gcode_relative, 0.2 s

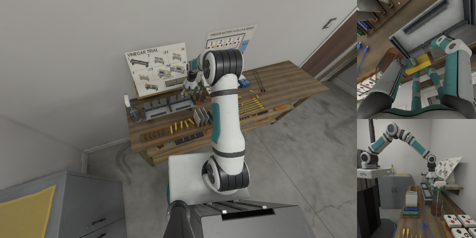R 695 37 178, 10 3 -99, 94 32 10, 20, tips 0 -11 148, 58 -19 147, 12 18 150, -13 17 150, -58 -19 147. Base. Head -5 58. Camera 12 181 892, 52 -5 -85, -9 -100 0

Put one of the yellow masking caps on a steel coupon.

G91 G1 X0.0 Y0.0 Z0.0 A0.0 B0.0 C0.0 S24.8
M100 (thumb) 0.0 -2.9 0.0
M100 (middle) 2.2 1.0 0.1
M100 (ring) -0.8 0.5 -0.1
